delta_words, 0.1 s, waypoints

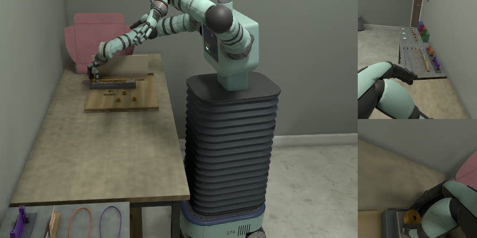R -427 802 1987, 0 100 0, -78 0 62, 20, tips 13 22 105, 18 54 105, 4 54 105. L -151 402 1440, -78 63 -4, -24 -24 94, 81, tips 13 10 103, 18 -89 104, 3 -89 105. Base. Camera 860, 1 46 89, 100 -2 0

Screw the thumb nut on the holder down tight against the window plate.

R up 1 near 1 tipaway 0 open 4t500497500i500502500m500502500 L right 0 B500500500
